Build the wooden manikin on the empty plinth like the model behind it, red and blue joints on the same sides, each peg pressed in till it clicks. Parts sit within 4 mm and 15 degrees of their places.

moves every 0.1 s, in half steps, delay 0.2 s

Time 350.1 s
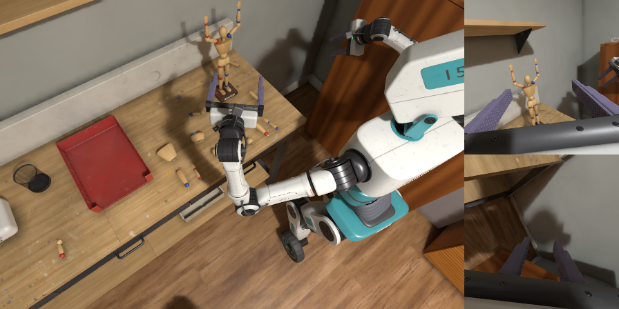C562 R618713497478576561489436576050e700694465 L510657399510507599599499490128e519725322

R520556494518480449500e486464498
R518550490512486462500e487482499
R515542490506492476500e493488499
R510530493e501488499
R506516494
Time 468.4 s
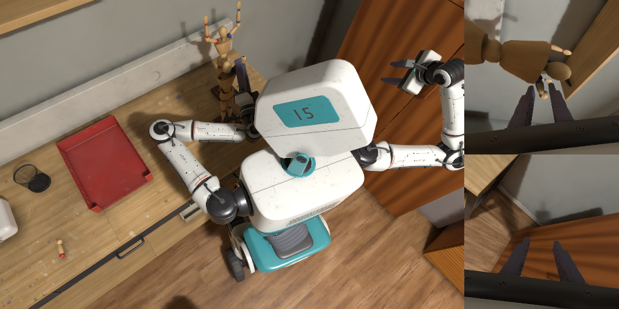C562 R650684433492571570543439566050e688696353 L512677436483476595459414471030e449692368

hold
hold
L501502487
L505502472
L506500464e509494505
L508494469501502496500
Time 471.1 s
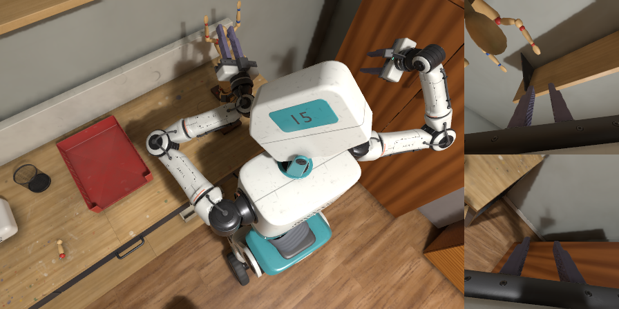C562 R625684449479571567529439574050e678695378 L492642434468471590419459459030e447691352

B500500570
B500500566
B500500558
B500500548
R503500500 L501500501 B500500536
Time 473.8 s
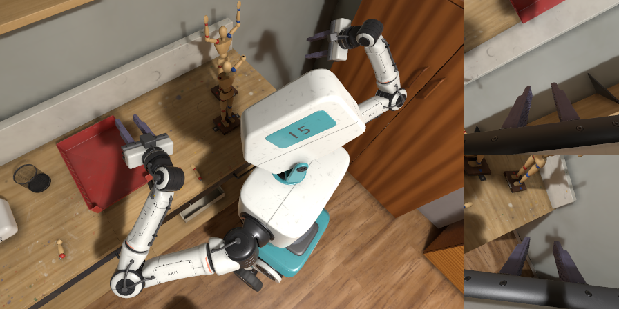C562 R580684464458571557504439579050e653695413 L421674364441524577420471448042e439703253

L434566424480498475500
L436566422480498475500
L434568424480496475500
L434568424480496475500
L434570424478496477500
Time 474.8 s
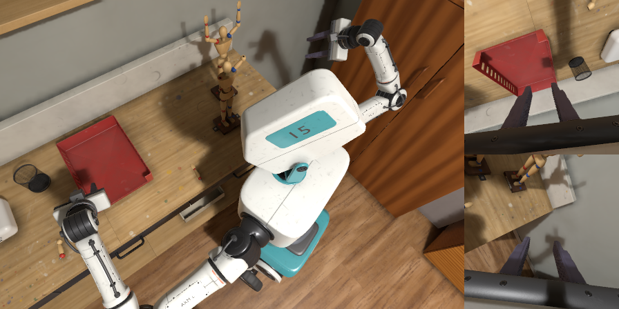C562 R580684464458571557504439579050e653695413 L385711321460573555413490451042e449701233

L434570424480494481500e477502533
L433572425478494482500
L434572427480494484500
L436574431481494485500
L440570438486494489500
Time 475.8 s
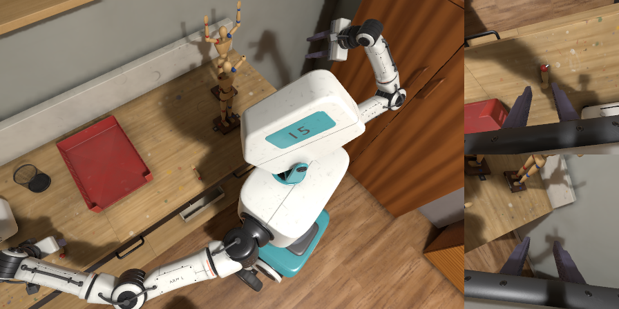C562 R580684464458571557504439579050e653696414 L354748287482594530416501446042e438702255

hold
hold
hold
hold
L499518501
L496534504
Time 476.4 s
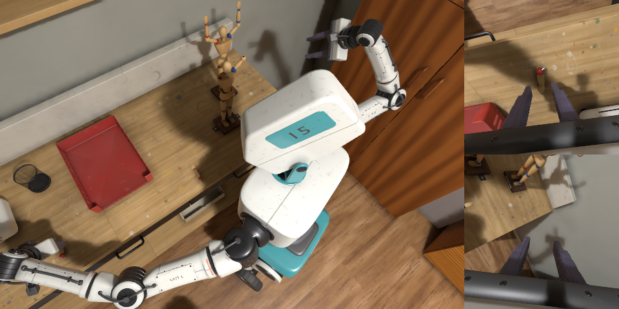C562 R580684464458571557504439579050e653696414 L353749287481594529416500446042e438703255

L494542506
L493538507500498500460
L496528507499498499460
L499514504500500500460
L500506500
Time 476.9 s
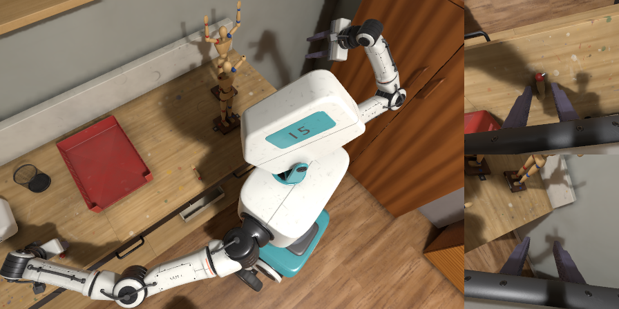C562 R580684464458571557504439579050e653696414 L352758288481594529416500445042e438706257

hold
L500500500500500500477
hold
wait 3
L503482500
L508460500
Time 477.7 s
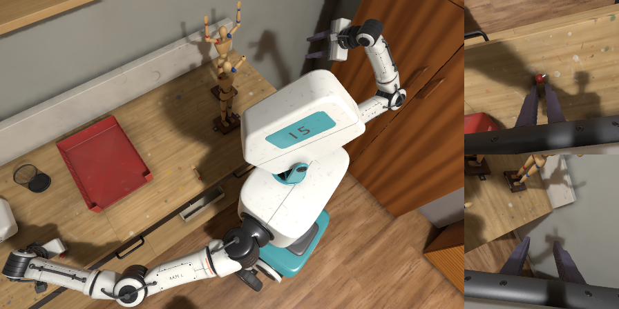C562 R580684464458571557504439579050e653696414 L352759288481594529416500446015e438707256

L525432499
L545414499
L561420497
L566438497e527484440
L555466497
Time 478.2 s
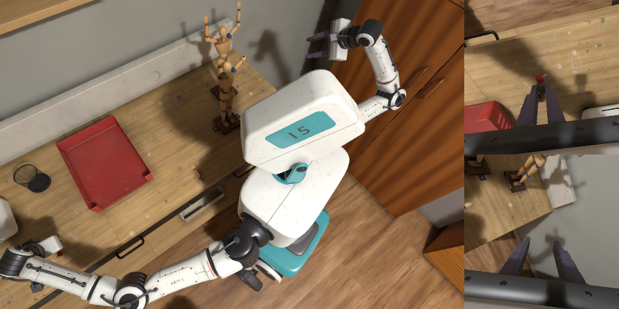C562 R580684464458571557504439579050e653696414 L359743288480594529416499445015e441704247

L537486499
L518498501
hold
hold
hold
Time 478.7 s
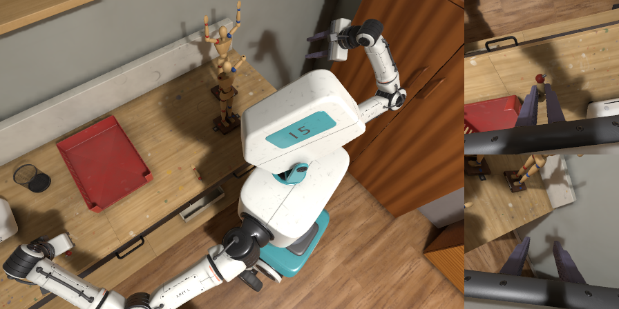C562 R580684464458571557504439579050e653695414 L369736288481594529416500446015e445702239

hold
B499500499
B492500492
B478500479
R506498497 L503496500 B463501466
R510498496 L504494501 B452502455
B445503449
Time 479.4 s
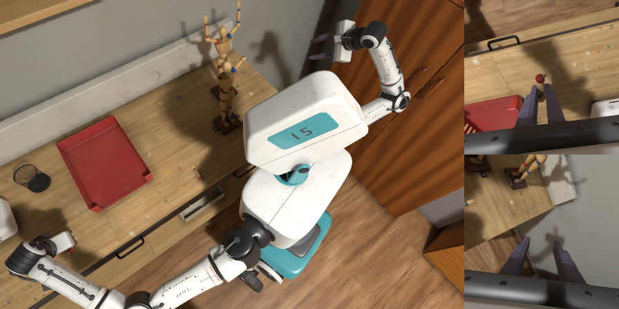C562 R590684459461571558507439579050e665695402 L373737292483594530414500449015e448702240

B443503447
B446502450
B455502457
B467501468
B482501482
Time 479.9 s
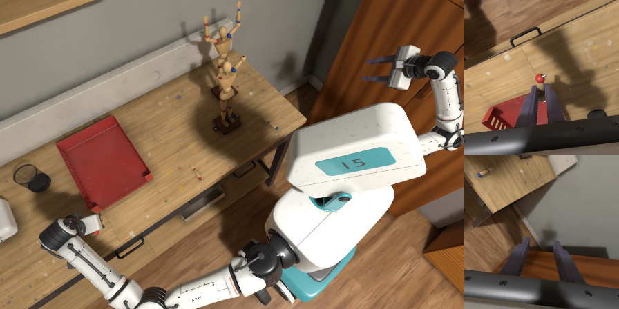C562 R639684429472571565522439576050e700696360 L393736307488594533406500466015e456702243

R496502504 L497504500
R494502506 L496504499
L497502500
hold
hold
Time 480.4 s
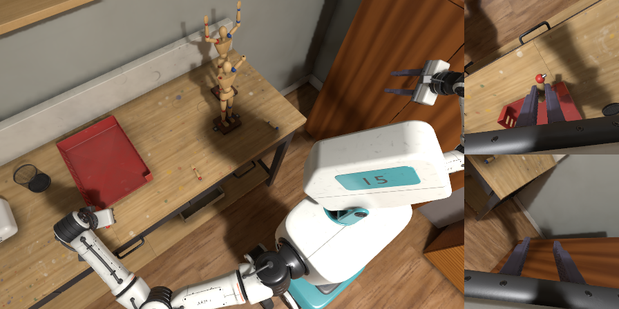C562 R648684422475571566525439575050e704695353 L397737311490594533404500471015e457702243

hold
hold
L509488511501496501500
L519474524506490503500
L535458544514480508500
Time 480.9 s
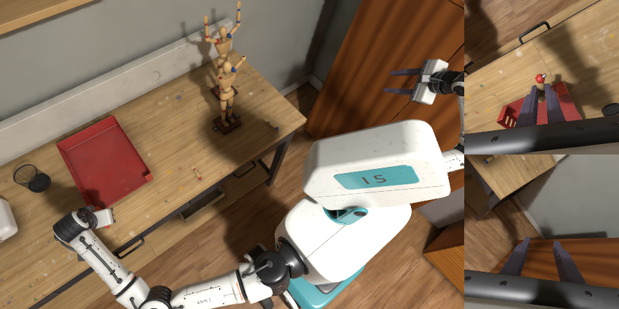C562 R648684422475571566525439575050e704695353 L398735312489594534405500470015e457702243

L550450564521470509500
L557446574527464509500
L561444578531464511500
L561444578533464509500
L561446578536464506500
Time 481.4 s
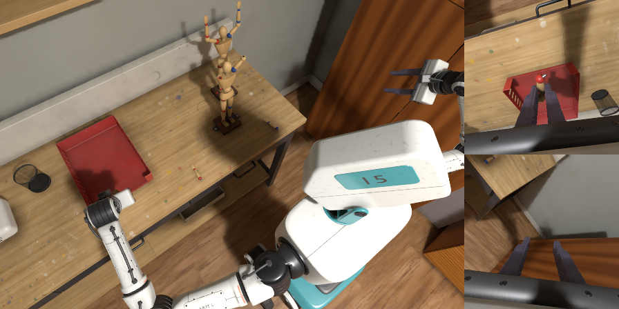C562 R648684422475571566525439575050e704695353 L411722328469583546417500444015e459701237

L561448580538466506500
L563448579540468507500
L563448579541468506500
L561450580541470506500e487518581
L561450580543472505500
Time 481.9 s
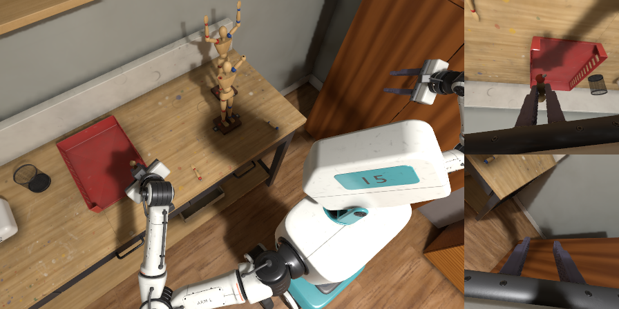C562 R648684422475571566525439575050e704695353 L429707350447561558438519423015e456705247

L563448579544476503500
L563450579545478504500
L563450579545478504500
L564450580545482504500e524514617
L564450580545484504500e533508611
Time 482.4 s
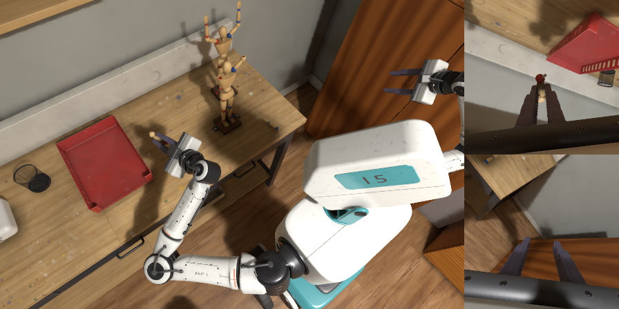C562 R648684422475571566525439575050e705695353 L446694372430534563456549425015e457711277

L567452580545486504500e542508609
L569452582545488504500e549508602
L569454582545492504500e556502595
L570454583544494506500e562502586
L571458584541496506500e570500583
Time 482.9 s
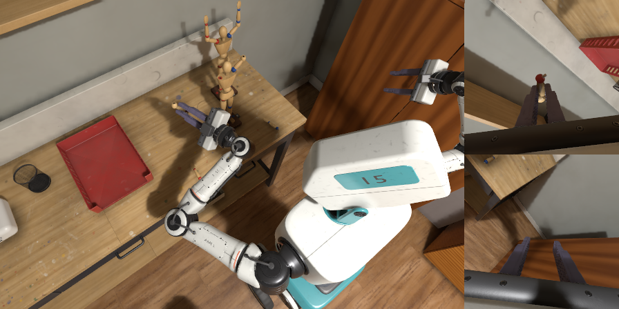C562 R648684422475571566525439575050e704696354 L465680394421504562462576447015e470712306

L573462586536498506500e573490577
L570474580524500504500e571484567
L561486569514502502500e565486554
L544498547e548494534
L525510526e527500518
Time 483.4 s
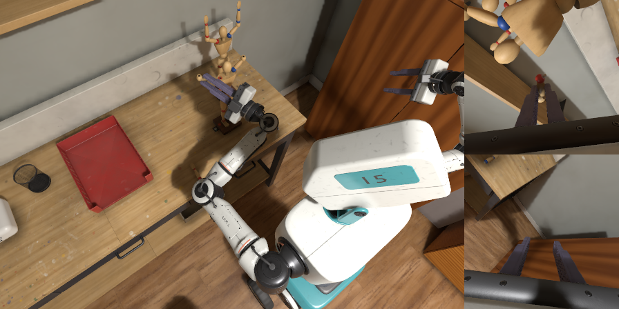C562 R648684422475571566525439575050e704695353 L484672416420484558460586469015e490710327

L509510511e510500507
L502504504
hold
hold
hold
hold
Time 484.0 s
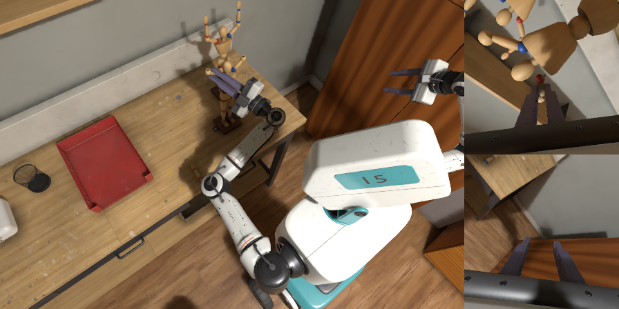C562 R648684422475571566525439575050e705695353 L488673420420484558460586469015e493710329

hold
L497500500
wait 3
L507502501
L514502502
L511502503
hold
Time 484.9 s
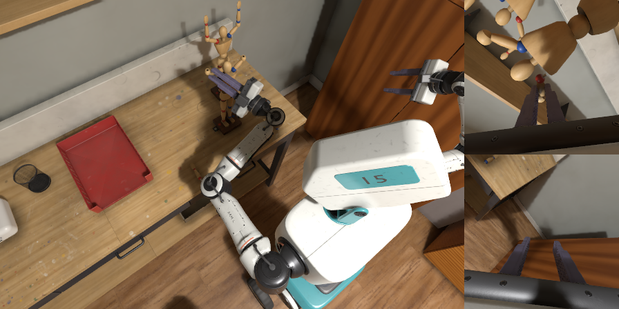C562 R648684422475571566525439575050e705695353 L488674420420484558460586469015e494710329

hold
hold
L500504500
L500510500
L500510500
L500508500
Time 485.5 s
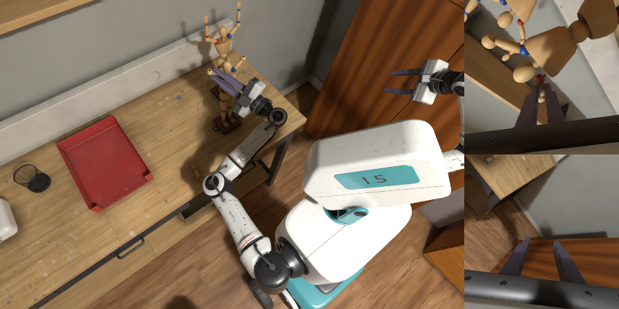C562 R648684422475571566525439575050e705695353 L489674420420484558460586469015e494710329

L500508500
L500508500
L500508500500502500500
hold
hold
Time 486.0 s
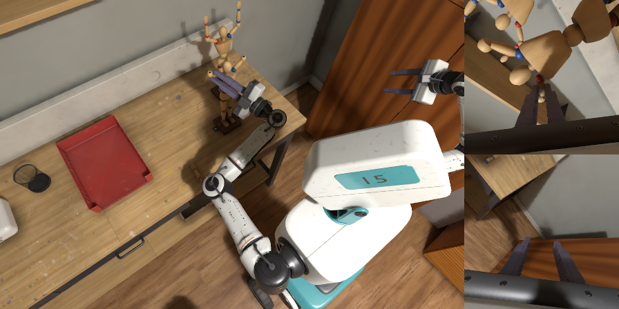C562 R648684422475571566525439575050e705695353 L489677420421484558460586469015e494712329

hold
hold
L501510501
L503520500
L503528503
L503534506
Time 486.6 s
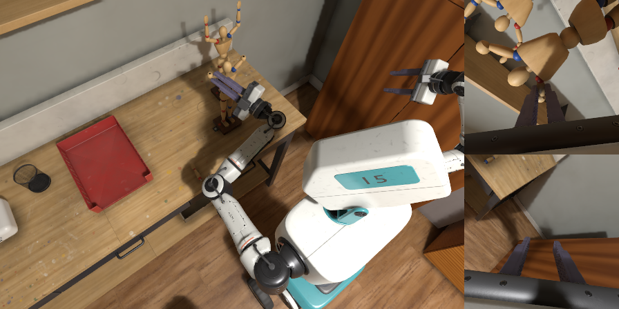C562 R648684422475571566525439575050e704695353 L489677420421482559459587471015e494713328

L504536507
L503532508
L502522507e499496501
L500510506
L502502504
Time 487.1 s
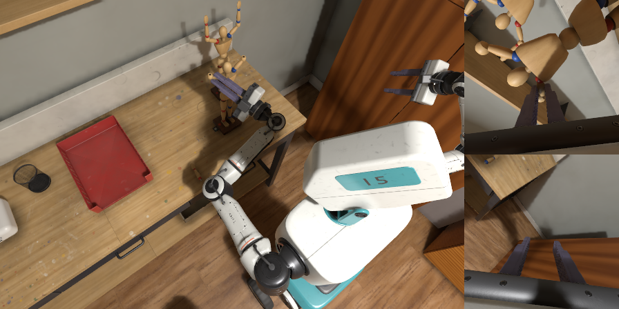C562 R648684421475571566525439575050e705695353 L489678419421480558458587473015e494714328

L501496501
L500496500
hold
hold
L501498499500500500515
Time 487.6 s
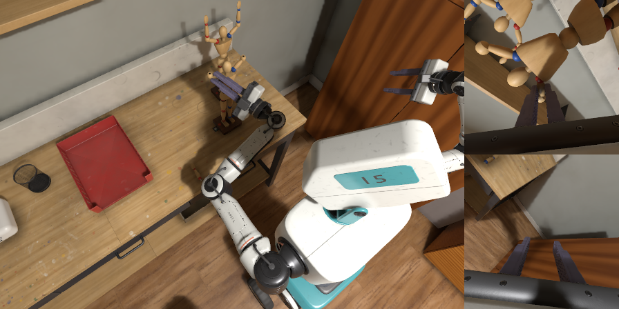C562 R648684422475571566525439575050e704696353 L489678420421484559459586470015e493712328

L503500500
L501502499
hold
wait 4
L511500488
L519504474493500499500
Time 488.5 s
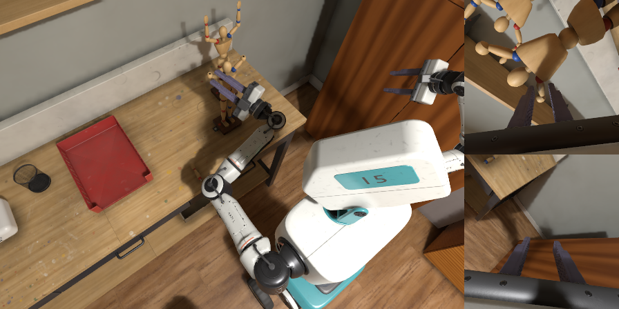C562 R648684422475571566525439575050e704695353 L489678420421484559459586470030e493712328

L503514465472502498500
L478524460448506497500e458486477
L461534457438510496500e445480467
L456544456436514497503e445484462
L459552453438518499500
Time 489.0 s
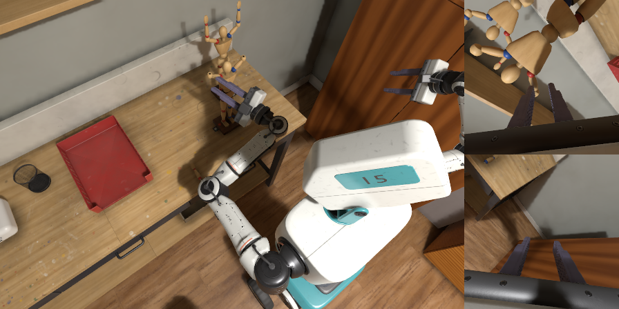C562 R648684422475571566525439575050e704696354 L488682412423502564459575449030e486711324

L462556450441520499505
L466562446442522497500
L472566440445526497505
L477572437450528497500
L480576434453528497500e459516433
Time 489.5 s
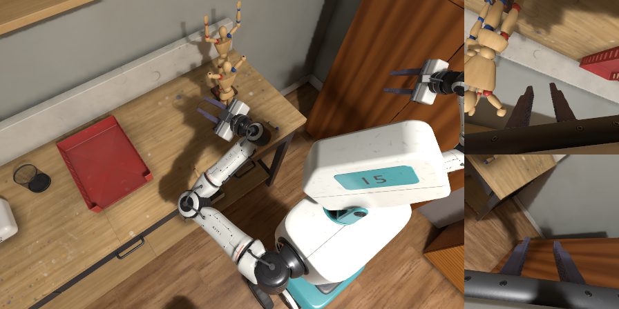C562 R648684422475571566525439575050e704696354 L478697398436540566447538425038e472711310

L484578433459528497500e457500426
L488578431462528497500e451484412
L493584429465528497500e457486406
L494584428469528495503e471502409
L498590429473526494500e482518411
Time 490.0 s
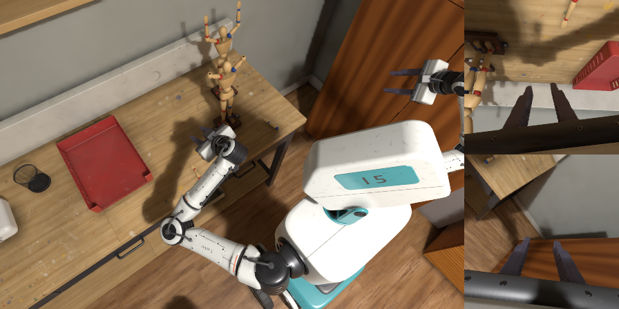C562 R648684422475571566525439575050e704696353 L473718379454566559427510433038e460711288

L500590434476522494500
L500586442482516496500
L499578455489512497500
L499558475
L497536492
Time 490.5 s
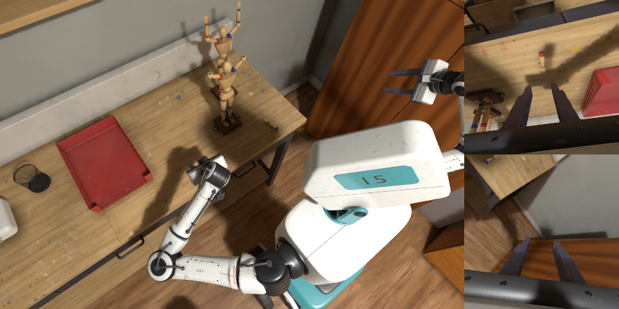C562 R648684422475571566525439575050e704696353 L472742361469580551414500448041e457717265

L499518499
hold
hold
hold
hold
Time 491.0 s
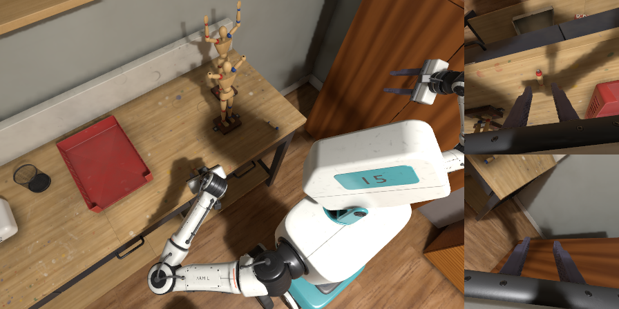C562 R648684422475571566525439575050e704696354 L472749359470581551414500449041e458718262

L496516507
L493532513
L493538516
L492536514500500500460
L493526510
L494514506
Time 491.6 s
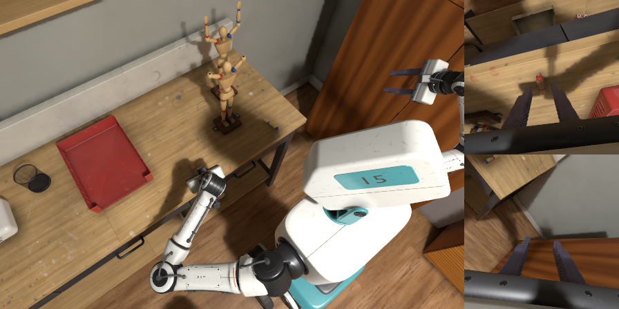C562 R648684422475571566525439575050e704696354 L471756362470581551414500449041e459721263

L500506503
hold
hold
hold
hold
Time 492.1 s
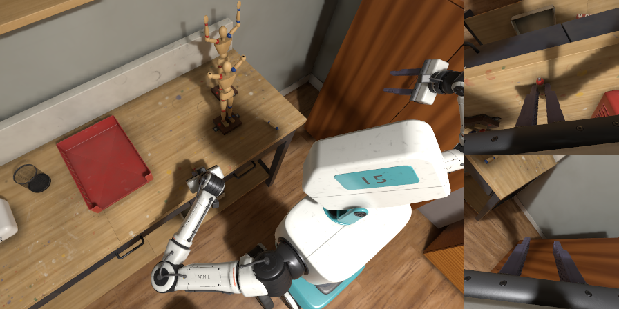C562 R648684422475571566525439575050e704696354 L470758363470581551414500449014e459722263

hold
L500482503
L502460507
L508432518503500503500
L509408531510498507500
L511398541519498512500e496472548
L511398544526498516500
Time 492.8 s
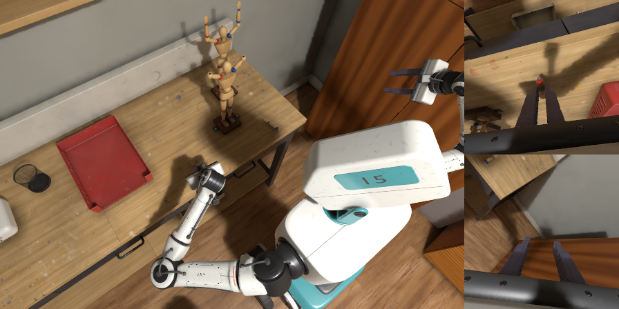C562 R648684422475571566525439575050e704696354 L471747366469579552414500449014e458719270

L512400545532498522500
L511404546537496525500
L513408548539496526500
L513410548539496526500
L514410546540498527500e508498532
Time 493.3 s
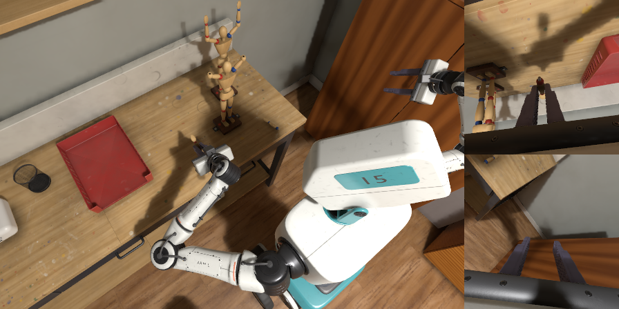C562 R648684422475571566525439575050e704695353 L474720378454555570416498446014e459715282

L514412546543498527500e509498531
L513414548543498527500e514500535
L513416548543498527500e515506534
L514416546545498529500e518510533
L515416545543498530500e518504536
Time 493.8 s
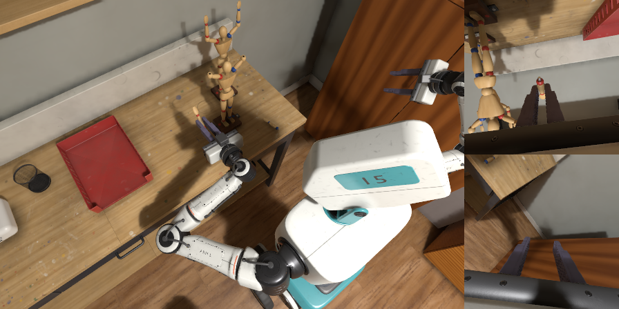C562 R648684422475571566525439575050e704695353 L478695391444511582418499443014e462715292

L515418545543498530500e519502538
L515416548545498529500e522504540
L517418549545498529500e527500545
L517422549542498529500e530494547
L517430549536498526500e531488549
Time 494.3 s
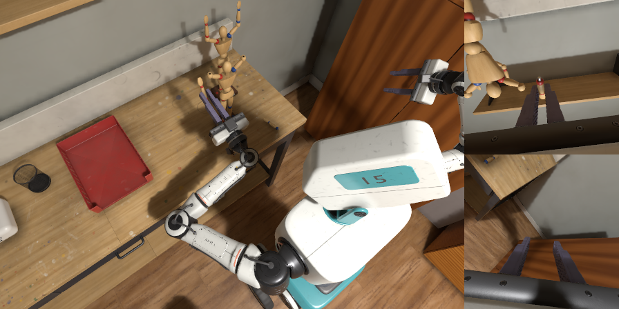C562 R648684422475571566525439575050e704695353 L482673404445463575419501441014e469715303

L517442546527500521500
L514470535514500511500
L508496521506500503500
L503504508
hold
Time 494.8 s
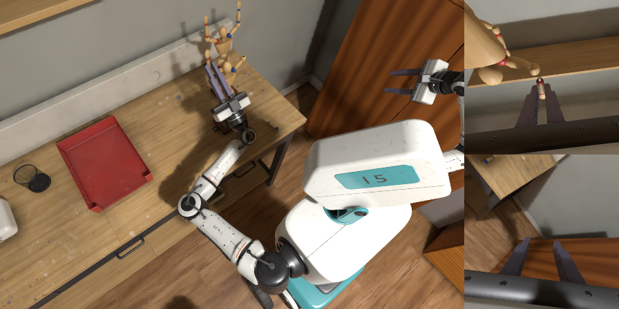C562 R648684422475571566525439575050e705695353 L486659416453436561420502441014e476713314

hold
hold
L497506500
L497512500499500501500
L499512499
L500508500
